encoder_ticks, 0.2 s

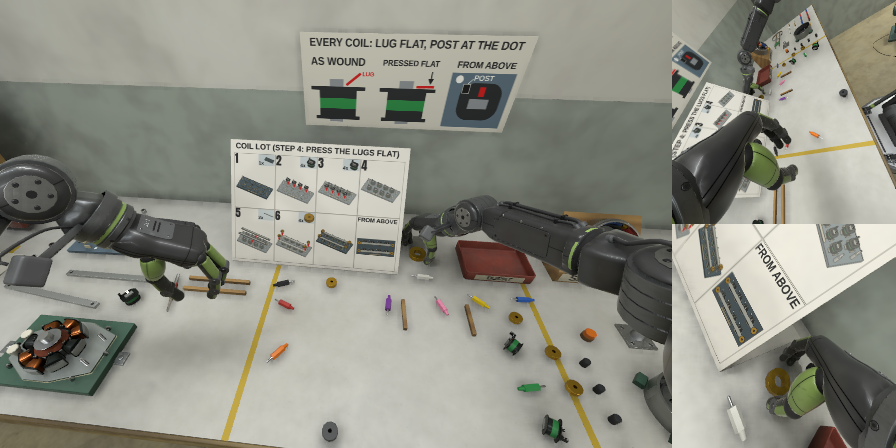R joints 81 26 -105 55 98 -32 -5, 662 -148 820, 1 1 -100, 84 54 1, 60, tips 15 9 124, 24 84 126, 6 85 125, -10 40 66, -21 39 59. L joints 82 81 -73 123 111 -66 -30, 360 250 1005, -1 1 -100, -36 93 1, 33, tips 15 -23 124, 24 -70 125, 6 -71 125, -10 -40 66, -22 -39 59. Torso joints 406. Base. Head 6 41. Camera 107 9 1382, 75 7 -66, 10 -100 0
2975,2341,848,2679,3166,1682,1986,60,15,9,124,24,84,126,6,85,125,-10,40,66,-21,39,59,2983,2974,1213,3452,3313,1300,1712,33,15,-23,124,24,-70,125,6,-71,125,-10,-40,66,-22,-39,59,406,0,0,2048,2112,2517

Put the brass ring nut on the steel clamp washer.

2965,2338,852,2670,3165,1688,1979,60,15,10,124,24,84,126,6,85,125,-10,40,66,-21,39,59,2983,2974,1213,3452,3313,1301,1712,33,15,-22,124,24,-70,125,6,-71,125,-10,-40,65,-21,-39,58,406,0,0,2048,2114,2516
